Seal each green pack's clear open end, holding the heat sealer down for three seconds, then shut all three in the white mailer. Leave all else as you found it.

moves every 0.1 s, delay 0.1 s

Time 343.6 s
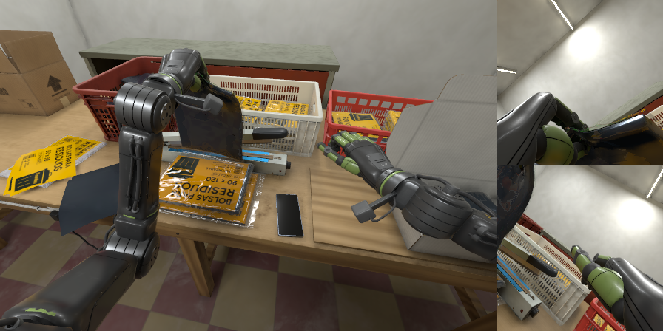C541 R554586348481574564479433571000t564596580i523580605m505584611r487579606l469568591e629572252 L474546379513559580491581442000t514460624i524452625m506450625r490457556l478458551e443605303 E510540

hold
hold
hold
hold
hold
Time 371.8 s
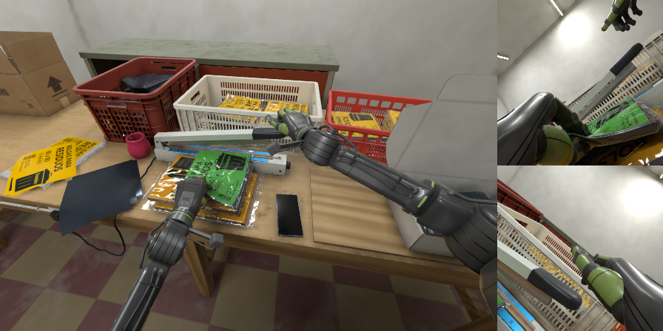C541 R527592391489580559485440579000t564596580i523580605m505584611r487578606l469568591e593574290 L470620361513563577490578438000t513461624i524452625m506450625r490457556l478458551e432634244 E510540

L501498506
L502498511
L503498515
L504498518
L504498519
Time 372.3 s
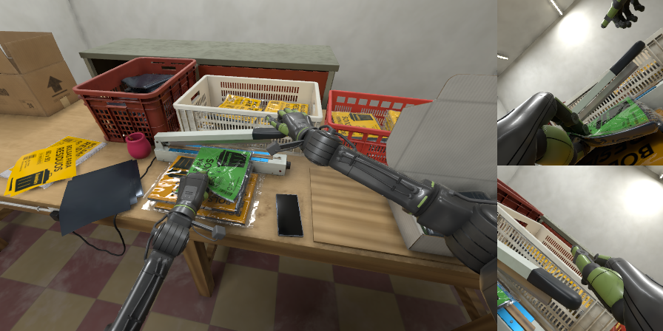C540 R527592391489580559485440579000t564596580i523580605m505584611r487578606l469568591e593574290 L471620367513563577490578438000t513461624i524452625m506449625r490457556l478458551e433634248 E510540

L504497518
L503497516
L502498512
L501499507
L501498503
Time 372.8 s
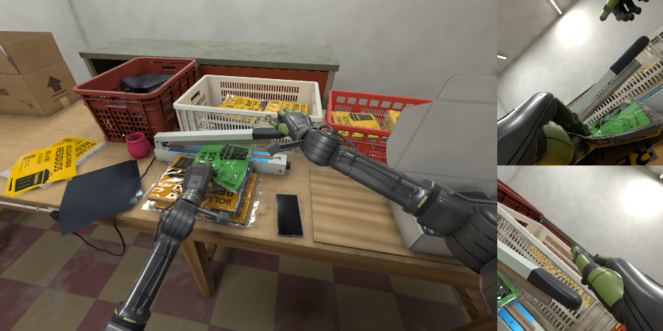C541 R527592391489580559485440579000t564596580i523580605m505584611r487578606l469568591e593574290 L472620375513563577490578438000t513460624i524453625m506449625r490457556l478458551e435633257 E510540

hold
hold
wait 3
L500498497
hold
L500498498
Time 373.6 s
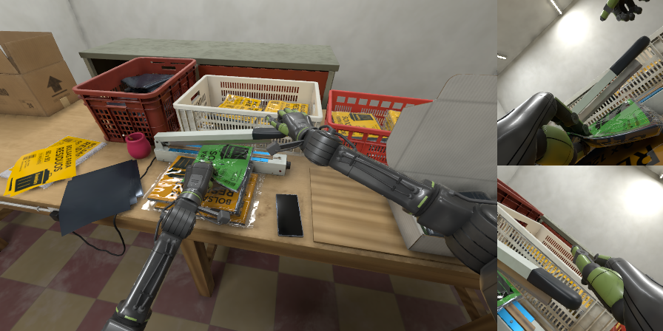C541 R527592391489580559485440579000t564596580i523580605m505584611r487578606l469568591e593574290 L473619376513563577490578438000t513461624i524452625m506449625r490457556l478458551e435633258 E510540

hold
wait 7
L500499497
L500499495
L499499491
L498499489
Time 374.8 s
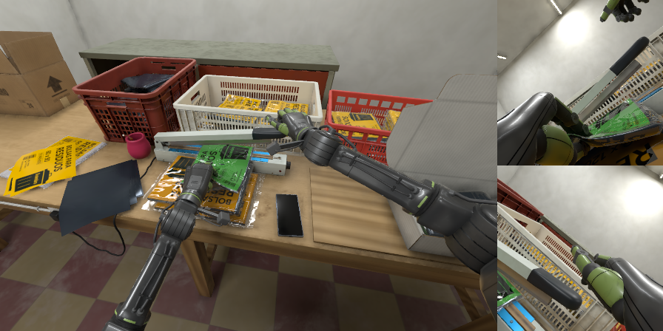C541 R527592391489580559485440579000t564596580i523580605m505584611r487578606l469568591e593574290 L473620374513563577490578438000t513461624i524452625m506449625r490457556l478458551e435633257 E510540

L497499487
L498499486
L498499485
L498499485
L498500486
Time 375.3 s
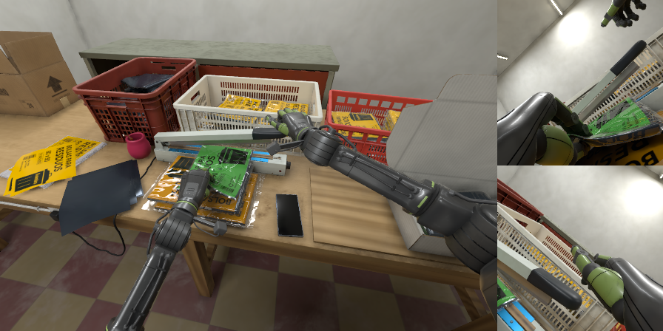C541 R527592391489580559485440579000t564596580i523580605m505584611r487578606l469568591e593574290 L471620367513563577490578438000t513461624i524452625m506449625r490457556l478458551e434634251 E510540

L498500486
L498499486
L498499488
L499499491
L499499494
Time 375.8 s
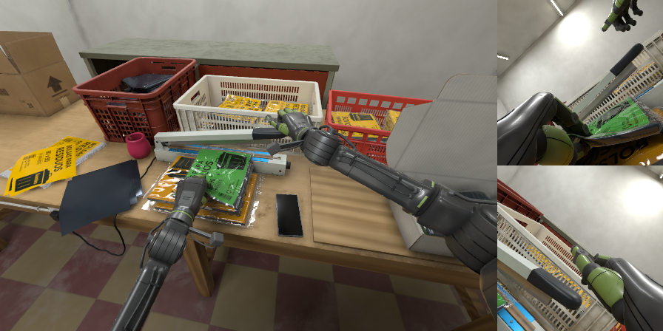C541 R527592391489580559485440579000t564596580i523580605m505584611r487578606l469568591e593574290 L470620361513563577490578438000t513461624i524452625m506449625r490457556l478458551e433634244 E510540

hold
hold
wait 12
R501499498 L500499498
R506499494501501500500 L500496495
R514499490501502500500 L500492491e493498497
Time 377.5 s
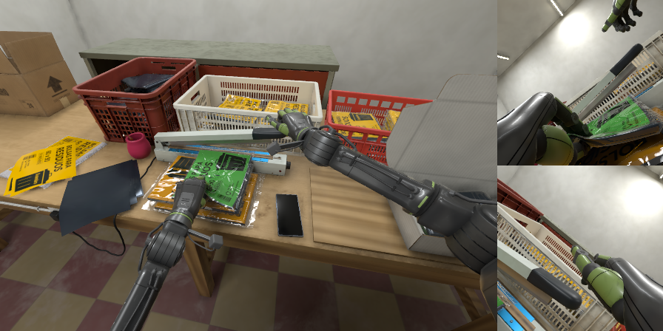C541 R528592390489580559485440579000t564596580i523580605m505584611r487578606l469568591e593574290 L470620360513563577490578438000t513461624i524452625m506449625r490457556l478458551e432634242 E510540

R525500483501503500500 L499486486e491498496
R534501477502504500500 L499479484
R540502473503505500500e533507473 L500470490
R542502471503506500500e533505470 L502461498501500501500
R543502471503506500500e533503467 L502454505
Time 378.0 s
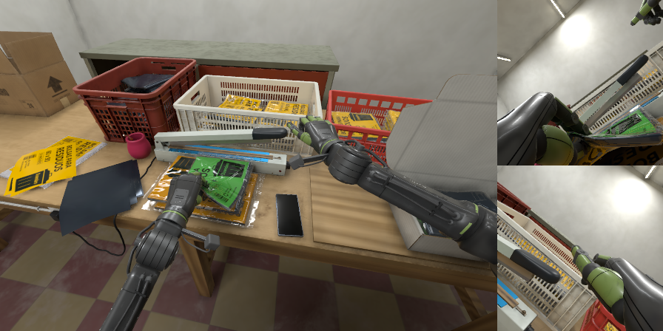C540 R544593380493577563491437577000t564596580i523580605m505584611r487578606l469568591e606577281 L470609355513563577490578438000t513460624i524452625m506449625r490457556l478458551e429633243 E510540

R543502471503505500500 L503450509501501500500
R543502471502505500500 L504448510501504499500
R542502471502506500500 L506448510501506499500
R542502471503506500500 L507448510501508500500
R542502471503505500500e522494460 L509449510501510500500
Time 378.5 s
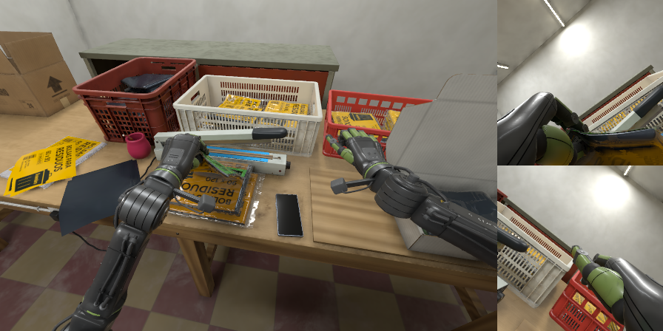C540 R568594365500574567499433574000t564596580i523580605m505584611r487578606l469568591e622578262 L472583360518562577486579440000t513461624i524452625m506449625r490457556l478458551e425627266 E510540

R542502471502505500500e520489460 L511451509501511500500
R542502471502506500500 L514452509501511499500
R542502471503506500500 L520458505501513499500
R542502471503505500500 L528465501501514500500
R539501473502505499500 L536473496501515500500
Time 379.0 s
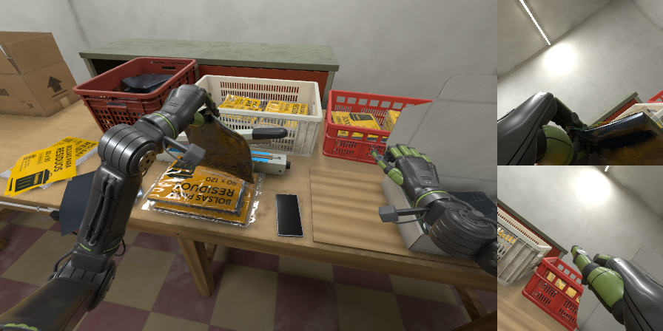C541 R592596350507570571507429570000t564596580i523580605m505584611r487578606l469568591e632574239 L482559365534561572474579445000t514461624i524452625m506450625r490457556l478458551e422611291 E510540

R534501477502505499500 L543478493500517500500
R525501483502503500500 L545481492500517500500
R515500489501502500500 L545482492500517500500
R506499495 L542483493500516500500
L538484493500515500500
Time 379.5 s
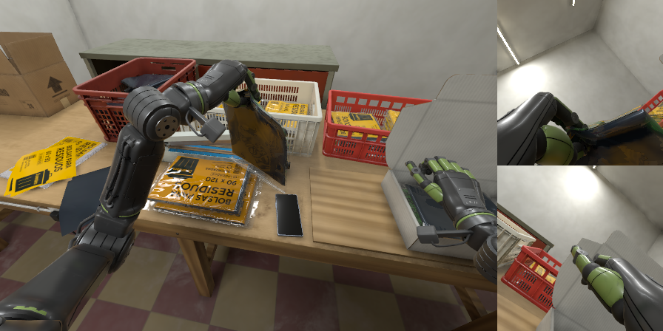C540 R606597341512568572511427567000t564596580i523580605m505584611r487578606l469568591e635567224 L506548362553562558458579455000t513460624i524452625m506449626r490457556l478458551e430600304 E510540

L529487494500511500500
L518491496500507499500
L507495497500504499500
hold
hold
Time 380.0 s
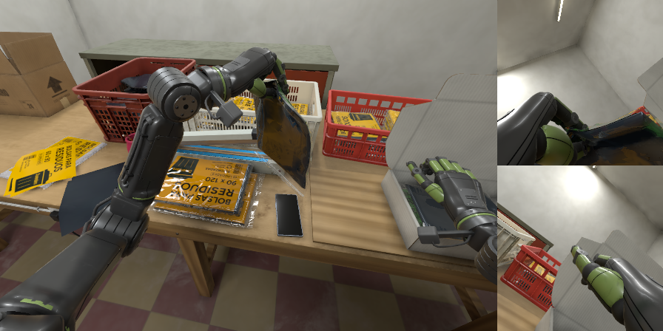C540 R606597341512568572511427567000t564596580i523580605m505584611r487578606l469568591e635567223 L518544359562562549452579462000t513461624i524452625m506449626r490457556l478458551e437594309 E510540

hold
hold
hold
hold
R498498499
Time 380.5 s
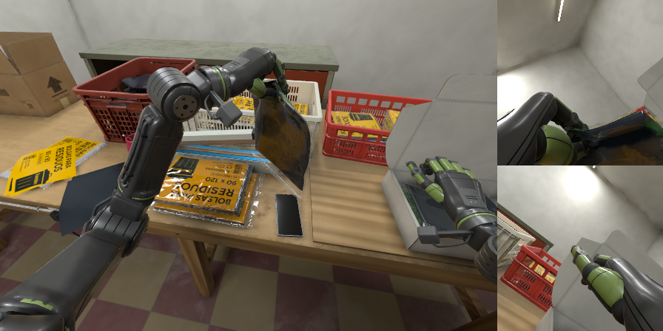C540 R606597341512568572511427567000t564596580i523580605m505584611r487578606l469568591e635567223 L518544360562562549452579462000t513461624i524452625m506449626r490457556l478458551e437594309 E510540

L498498499
hold
hold
B500499500
B500495500
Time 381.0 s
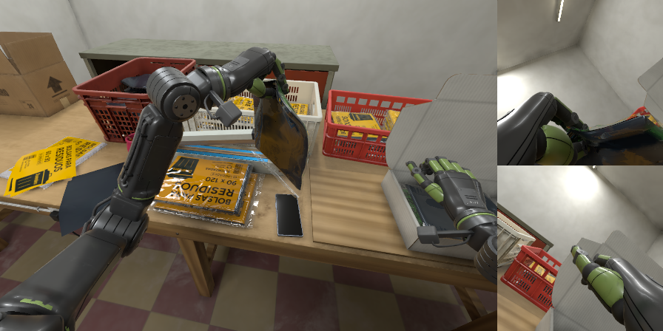C540 R606597341512568572511427567000t564596580i523580605m505584611r487578606l469568591e635567224 L518544360562562549452579462000t514461624i524451625m506449626r490457556l478458551e437594309 E510540

R499499499 B500490500
B500483500
B501476500
B501470500
L502499498 B501464500
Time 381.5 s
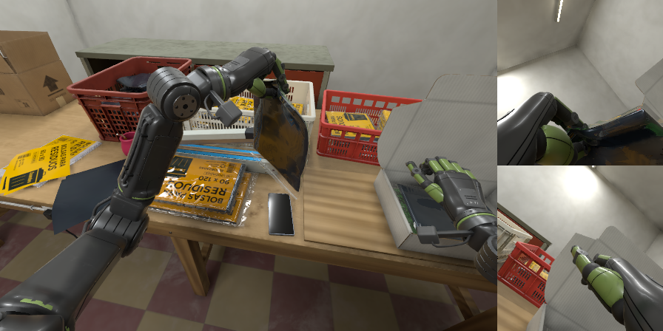C540 R606597341512568572511427567000t564596580i523580605m505584611r487578606l469568591e634567224 L518544360562562549452579462000t514461624i524451625m506449626r490457556l478458551e436594309 E510540

B501459500
B501454500
B501451500
B501446500
B501443500
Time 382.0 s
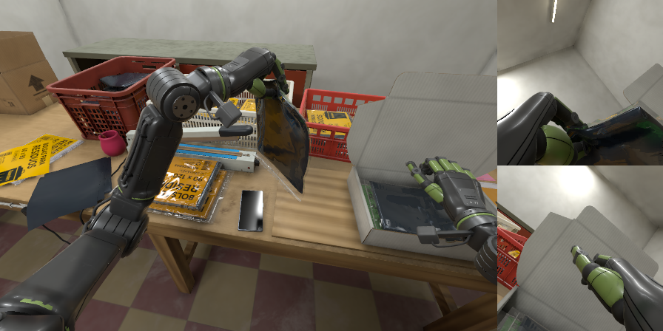C541 R606597341512568572511427567000t564596580i523580605m505584611r487578606l469568591e633567224 L518544359562562549452579462000t515461625i524451625m506449625r490457556l478458551e434595309 E510540

B501441500
B501438501
B501437501
B501437500
B501437500
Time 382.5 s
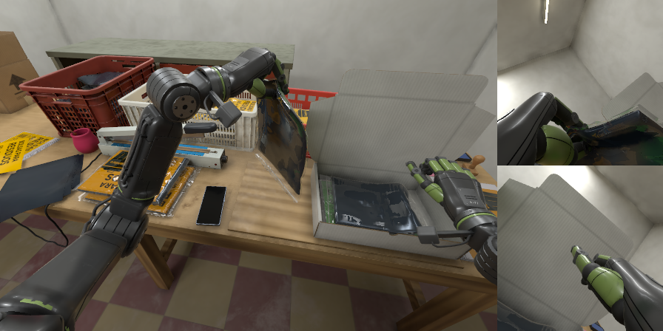C540 R606597341512568572511427567000t564596580i523580605m505584611r487578606l469568591e632567224 L518544359562562549452579462000t515462625i524451625m506449625r490457556l478458551e433595309 E510540

B502437500
B502439500
B501441500
B501443500
B501447500
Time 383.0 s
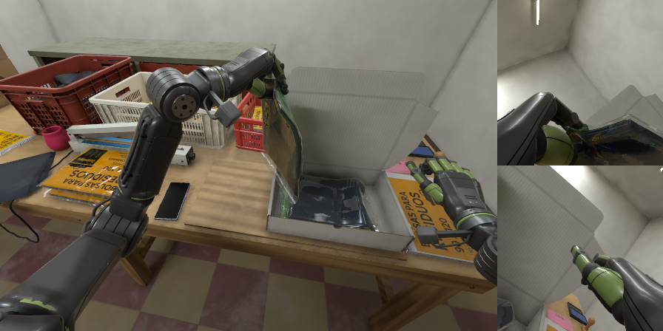C541 R606597341512568572511427567000t564596580i523580605m505584611r487578606l469568591e632567224 L517544359562562549452579461000t514462625i524452625m506448626r490457556l478458551e433595309 E510540

B501451500
B501455500
B501461500
B501466500
B500472500
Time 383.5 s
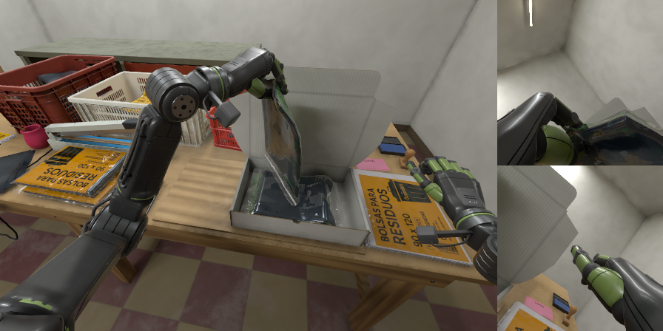C540 R606597341512568572511427567000t564596580i523580605m505584611r487578606l469568591e632567224 L517544360562562549452579462000t515462625i524452625m506449626r490457556l478458551e434595309 E510540

B500478500
B500484500
B501491500
hold
hold
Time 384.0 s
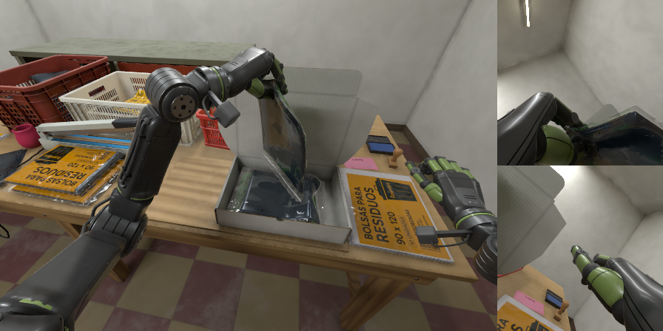C540 R605597341512568572511427567000t564596580i523580605m505584611r487578606l469568591e634567224 L517544360562562549452579462000t514461625i524452625m506448626r490457556l478458551e435595309 E510540

hold
hold
hold
hold
hold
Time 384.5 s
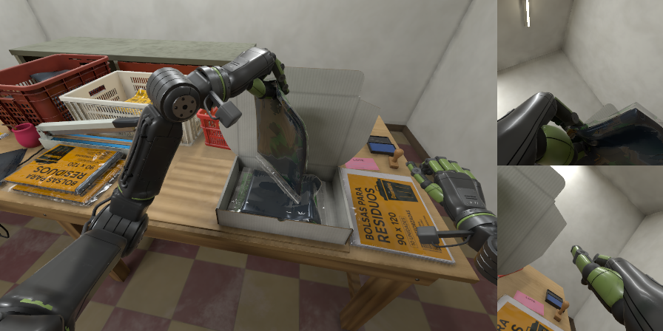C540 R606597341512568572511427567000t564596580i523580605m505584611r487578606l469568591e635567224 L518544359562562549452579462000t515462625i524451625m506450625r490457556l478458551e437595309 E510540

hold
hold
hold
hold
hold
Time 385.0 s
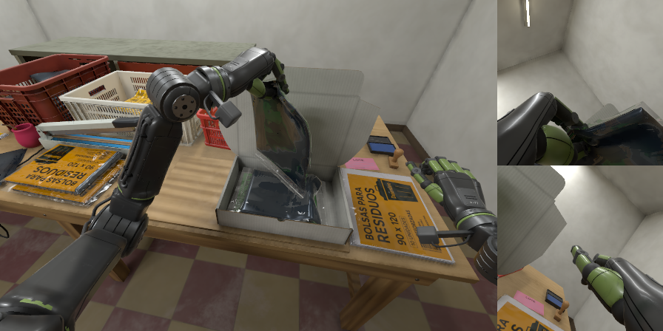C540 R606597341512568572511427567000t564596580i523580605m505584611r487578606l469568591e635567224 L518544359562562549452579462000t514461625i524451625m506450625r490457556l478458551e437595309 E510540

hold
hold
hold
hold
hold
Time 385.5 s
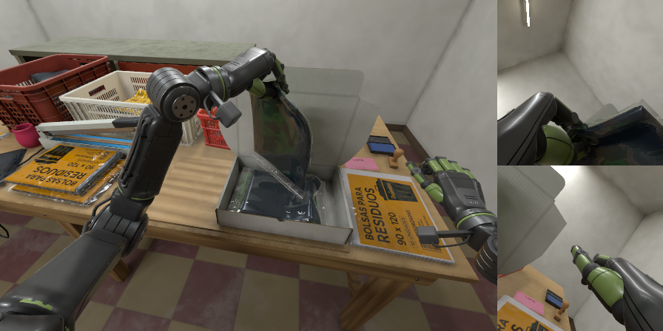C540 R606597341512568572511427567000t564596580i523580605m505584611r487578606l469568591e635567224 L518544359562562549452579462000t514461625i524451625m506450625r490457556l478458551e436595309 E510540

hold
hold
hold
hold
hold
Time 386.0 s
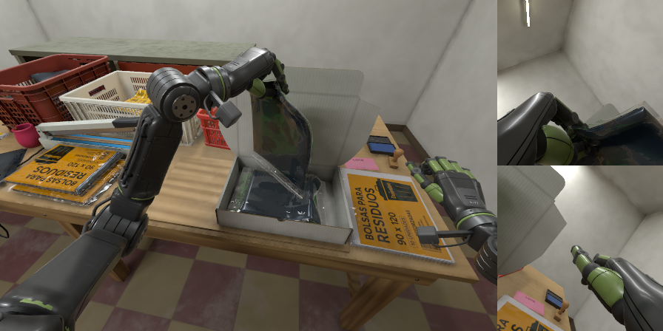C540 R606597341512568572511427567000t564596580i523580605m505584611r487578606l469568591e635567224 L518544359562562549452579462000t514462625i524451625m506449626r490457556l478458551e436595309 E510540

hold
hold
hold
hold
hold
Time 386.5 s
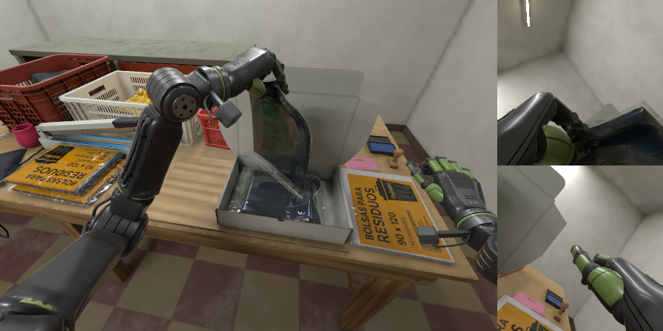C540 R606597341512568572511427567000t564596580i523580605m505584611r487578606l469568591e635567224 L518544359562562549452579462000t514461625i524451625m506450625r490457556l478458551e436595309 E510540

hold
hold
hold
hold
hold
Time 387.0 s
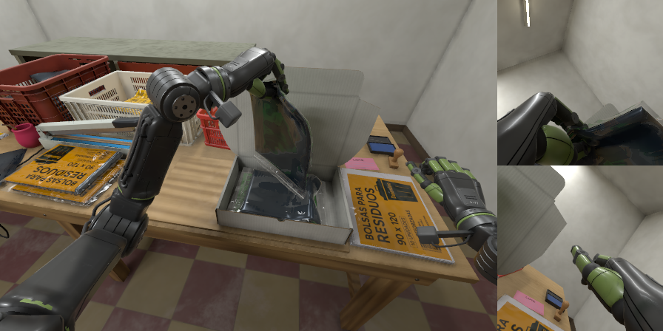C540 R606597341512568572511427567000t564596580i523580605m505584611r487578606l469568591e635567224 L518544359562562549452579462000t514462625i524451625m506449625r490457556l478458551e436595309 E510540

hold
hold
hold
hold
Rt501499501i500500501
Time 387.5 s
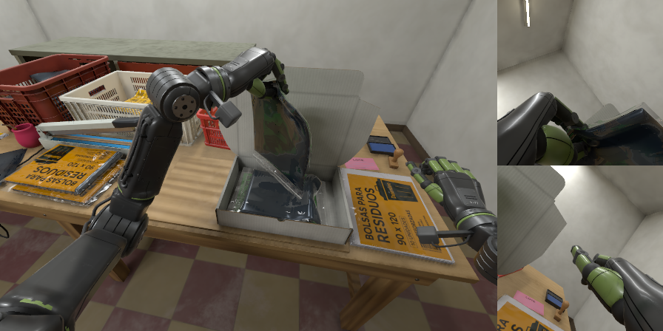C540 R606597341512568572511427567000t564596580i523580605m505584611r487578606l469568591e635567224 L518544359562562549452579462000t514462625i524451625m506449626r490457556l478458551e436595309 E510540

Rt509487508i500504508m500502502r500501500
Rt510458527i499512517m500506506r500503504l500503504
Rt490428541i499521518m500512511r500515512l502513512
Rt451410536i498520510m499518511r500520514l503527513
Rt443429519i499511502m499513507r500524510l503531506
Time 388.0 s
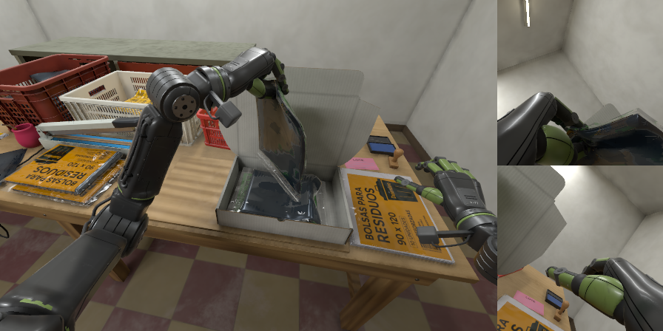C540 R606597341512568572511427567036t570545613i522599624m505594620r487588615l469577600e635567224 L518544359562562549452579462000t514461625i524452625m506449626r490457556l478458551e436595309 E510540

Rt461459503
Rt486483497m500504501l501507499
Rt492494498l501502499
Rt494500500i500499501m500497501r500499500l501501500
Rt495511501i500484501m500487500r500488500l501493504 L502499500500502500500
